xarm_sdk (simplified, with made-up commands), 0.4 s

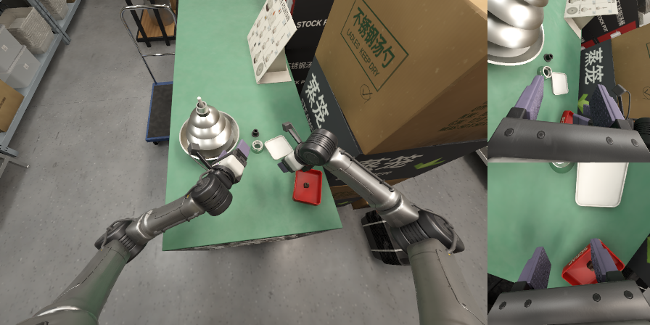R 512 -140 136, 22 20 -95, 68 -73 0, 59. L 489 47 226, 90 -22 -39, 12 -72 68, 68. Base. Camera 221 4 716, 43 3 -90, 6 -100 0
right.set_servo_cartesian([511.6, -139.9, 136.1, 180.0, -17.3, 43.1])
right.set_gripper_position(538)
left.set_servo_cartesian([488.9, 47.0, 226.0, 119.6, -38.2, 57.0])
left.set_gripper_position(614)
base.move(0.0, 0.0, 0.0)

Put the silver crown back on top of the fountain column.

right.set_servo_cartesian([588.1, -75.4, 108.1, 180.0, -11.4, 44.9])
left.set_servo_cartesian([450.8, 45.1, 198.0, 116.7, 1.7, 76.5])
left.set_gripper_position(691)
base.move(0.0, 0.1, 0.0)
